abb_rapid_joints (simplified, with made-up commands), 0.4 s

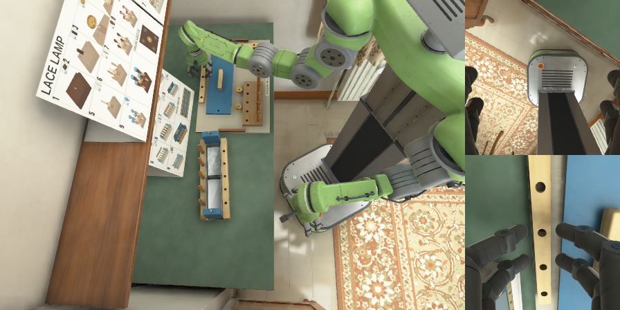R joints 54 23 40 34 140 119 -65, 411 -644 62, 0 0 -100, -87 49 0, 27, tips 18 -22 146, 18 21 147, -18 22 146, -18 -21 146. L joints -14 -54 95 79 105 165 -150, 373 118 177, 0 0 -100, 0 -100 0, 126, tips 18 74 147, 18 -74 147, -18 -74 147, -18 74 147. Torso joints 751. Base. Camera 577 188 1213, -9 -33 -94, -88 46 -8
T_ROB_R: MoveAbsJ [54.3,23.0,40.4,33.7,140.3,118.5,-64.8], v10, fine, tool0;
T_ROB_R: g_MoveTo 27.2;
T_ROB_R: Set_thumb [18.4,-21.7,146.3];
T_ROB_R: Set_index [18.4,21.4,146.7];
T_ROB_R: Set_middle [-18.4,21.6,146.2];
T_ROB_R: Set_ring [-18.4,-21.3,146.2];
T_ROB_L: MoveAbsJ [-14.4,-54.0,94.5,78.6,105.3,164.7,-150.4], v10, fine, tool0;
T_ROB_L: g_MoveTo 126.1;
T_ROB_L: Set_thumb [18.4,74.0,146.6];
T_ROB_L: Set_index [18.4,-74.1,146.5];
T_ROB_L: Set_middle [-18.4,-74.1,146.5];
T_ROB_L: Set_ring [-18.4,74.1,146.5];
Set_torso [751.0];
Set_base [0.0,0.0,0.0];

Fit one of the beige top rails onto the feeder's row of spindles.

T_ROB_R: MoveAbsJ [54.3,24.7,36.5,33.3,142.5,114.5,-63.1], v50, fine, tool0;
T_ROB_R: g_MoveTo 27.4;
T_ROB_R: Set_index [18.4,22.0,146.6];
T_ROB_R: Set_middle [-18.4,21.8,146.1];
T_ROB_R: Set_ring [-18.4,-21.4,146.2];
Set_base [-0.1,0.1,0.0];
